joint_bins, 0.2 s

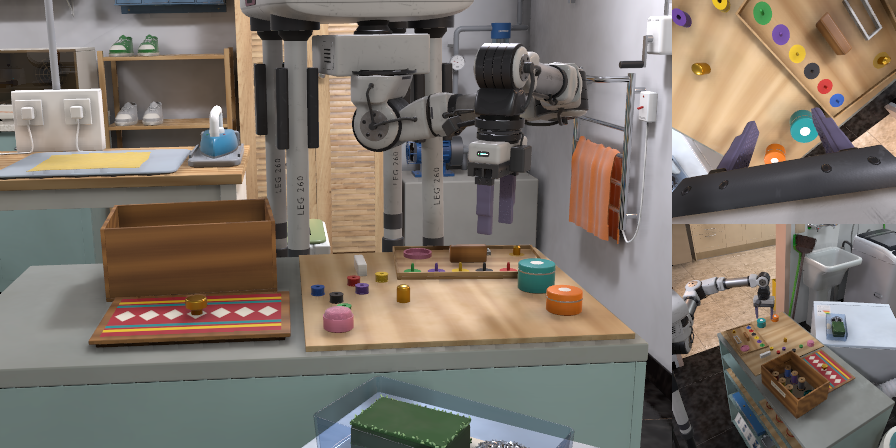R joints -51 99 79 98 78 99 89, 747 6 112, -1 -1 -100, -67 74 0, 70. Torso joints 560. Base. Camera 1835 -526 390, -94 25 -23, 26 97 -2

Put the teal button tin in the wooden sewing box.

121 123 132 118 136 126 158 162 128 128 128 128
